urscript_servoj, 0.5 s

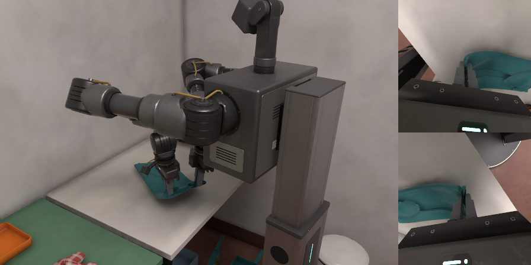R joints 92 -19 -111 125 -73 -18 163, 267 41 87, 10 8 -99, -93 35 -6, 7. L joints 94 19 -122 143 -61 -26 95, 309 153 87, 2 -12 -99, 94 -35 7, 4. Torso joints 746. Base. Camera -437 852 764, 60 -69 -40, -75 -66 1
servoj([1.5997, -0.3351, -1.9450, 2.1844, -1.2667, -0.3141, 2.8431]) # right
rq_move(239) # right
servoj([1.6424, 0.3333, -2.1318, 2.4897, -1.0630, -0.4512, 1.6571]) # left
rq_move(245) # left
set_torso([0.746])
set_base([0.000, 0.000, 0.0000])

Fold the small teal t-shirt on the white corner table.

servoj([1.7331, -0.2230, -1.8494, 2.2276, -1.2381, -0.1803, 2.7739]) # right
rq_move(240) # right
servoj([1.7972, 0.3547, -2.0572, 2.4516, -1.0410, -0.2267, 1.6298]) # left
rq_move(255) # left
set_base([0.000, 0.000, -0.0004])
